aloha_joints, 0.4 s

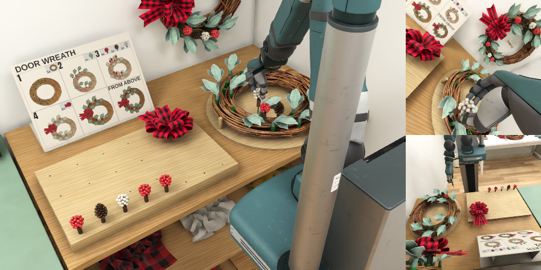R joints 22 11 134 -2 -12, 480 -162 211, -3 -13 -99, 98 -21 0, 27, tips 16 25 124, 25 66 125, 7 66 125. Torso joints 717. Base. Camera -347 540 940, 66 -40 -64, -54 -84 -3
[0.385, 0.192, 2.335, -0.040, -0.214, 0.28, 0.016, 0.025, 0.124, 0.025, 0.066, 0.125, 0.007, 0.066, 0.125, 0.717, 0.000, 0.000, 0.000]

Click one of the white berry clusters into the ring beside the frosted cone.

[0.599, 0.340, 2.148, -0.008, -0.194, 0.12, 0.020, 0.061, 0.109, 0.021, 0.049, 0.119, 0.006, 0.047, 0.117, 0.717, 0.000, 0.000, 0.000]
